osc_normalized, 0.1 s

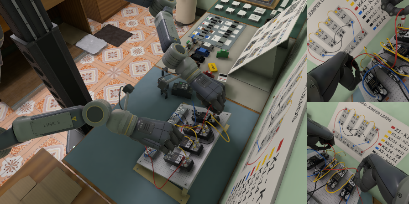R 628 -82 179, 49 23 -84, 82 21 54, 0, tips 18 39 107, 19 50 108, 7 45 62, -10 43 56, -22 42 51. L 675 104 144, 53 0 -85, -82 28 -51, 0, tips 18 -40 104, 20 -50 106, 6 -45 63, -10 -43 56, -22 -42 51. Base. Camera 746 -315 734, -37 46 -80, 82 58 -5

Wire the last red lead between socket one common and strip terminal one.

[0.002, -0.001, -0.002, 0.000, 0.000, 0.000, 1.00, 0.000, 0.000, 0.000, 0.000, 0.000, 0.000, 0.000, 0.000, 0.000, 0.000, 0.000, 0.000, 0.000, 0.000, 0.000, 0.000, -0.002, 0.013, 0.000, 0.000, 0.000, 1.00, 0.000, 0.000, 0.000, 0.000, 0.000, 0.000, 0.000, 0.000, 0.000, 0.000, 0.000, 0.000, 0.000, 0.000, 0.000, 0.000, 0.000, 0.000]
